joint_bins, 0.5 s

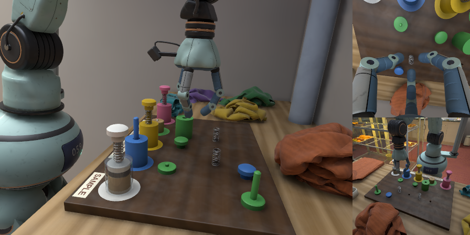R joints 24 18 104 3 53 -86, 421 -188 156, -1 0 -100, 50 87 0, 31, tips 0 -24 145, 21 12 145, -20 12 145. Torso joints 294. Base. Camera 368 -687 297, 3 95 -31, 100 -2 4

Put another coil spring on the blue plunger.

118 168 99 127 116 137 50 128 129 128 127 127 128 129 127 128 128 128 128 128
